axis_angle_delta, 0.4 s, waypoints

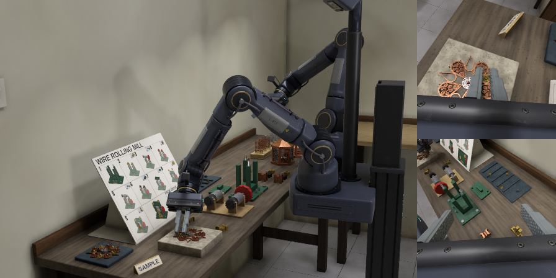R 364 -232 278, 45 65 -61, 78 -62 -9, 110. L 417 534 51, -13 74 -66, 98 19 1, 12. Camera -203 1873 670, 35 -91 -22, -93 -36 -2

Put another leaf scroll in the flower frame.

right position: 0.0 0.0 0.0; rotation: 0.24 -0.97 0.01 0.1
left position: 4.6 -6.9 5.5; rotation: -0.07 -0.01 -1.00 26.0
